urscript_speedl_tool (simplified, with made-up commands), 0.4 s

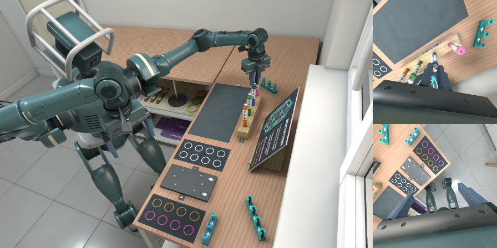R -226 538 503, 0 100 0, -81 0 -59, 110. L 208 700 949, -1 100 0, 93 1 37, 15. Base. Camera 1638, -9 69 72, 99 13 0

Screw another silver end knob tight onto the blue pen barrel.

right: speedl(in_tool([0.000, 0.000, 0.000, 0.00, 0.00, 0.00]), a=5)
right: rq_move(0)
left: speedl(in_tool([0.000, 0.000, 0.000, 0.00, 0.00, 0.27]), a=5)
left: rq_move(255)
set_base([0.000, 0.000, 0.000])
